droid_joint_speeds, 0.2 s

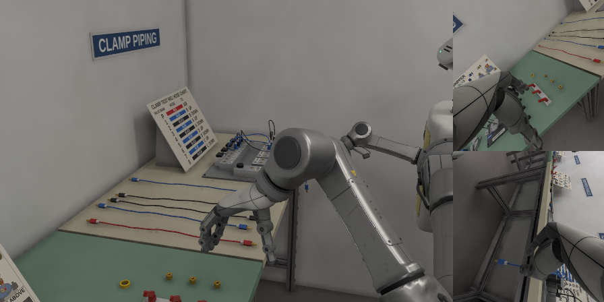R joints -10 53 17 99 -87 57 73, 524 -481 837, 69 -16 -70, 23 97 0, 12, tips 15 31 135, 16 71 136, 7 47 80, -11 43 71. L joints -12 70 48 135 81 -96 27, 403 528 1052, 0 0 -100, -100 0 0, 104, tips 9 10 133, 25 -112 135, 7 -113 135, -11 -113 131. Torso joints 649. Base. Camera 120 1146 1469, 43 -85 -32, -89 -45 -1

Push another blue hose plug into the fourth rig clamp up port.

[0.01, 0.00, 0.00, -0.03, 0.04, 0.04, -0.06, 0.88, 0.000, 0.000, 0.000, 0.000, 0.000, 0.000, 0.000, 0.000, 0.000, 0.000, 0.000, 0.000, 0.00, 0.00, 0.00, 0.00, 0.00, 0.00, 0.00, 0.00, 0.000, 0.000, 0.000, 0.000, 0.000, 0.000, 0.000, 0.000, 0.000, 0.000, 0.000, 0.000, 0.000, 0.000, 0.000, 0.00]
